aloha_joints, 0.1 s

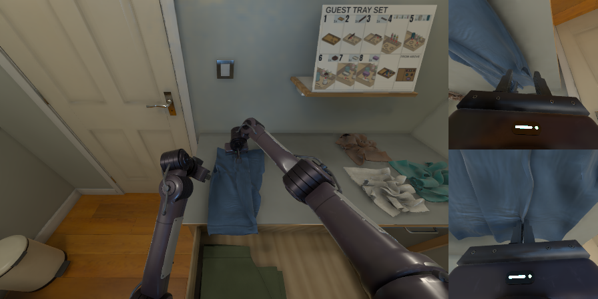R joints 69 0 -53 28 -58 -44 82, 716 -56 822, 34 2 -94, -13 99 -2, 3. L joints 7 -9 -13 117 17 -96 -34, 522 90 910, 43 -25 -86, 50 87 0, 45. Torso joints 698. Base. Head 0 43. Camera 139 0 1414, 73 0 -68, 0 -100 0
[0.114, -0.153, -0.233, 2.039, 0.290, -1.682, -0.586, 0.41, 1.200, -0.004, -0.933, 0.486, -1.006, -0.760, 1.439, 0.03, 0.698, 0.000, 0.000, 0.000, 0.001, 0.750]

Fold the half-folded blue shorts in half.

[0.114, -0.153, -0.233, 2.040, 0.290, -1.683, -0.586, 0.41, 1.203, 0.021, -0.912, 0.525, -1.051, -0.765, 1.464, 0.05, 0.698, 0.000, 0.000, 0.000, 0.000, 0.750]
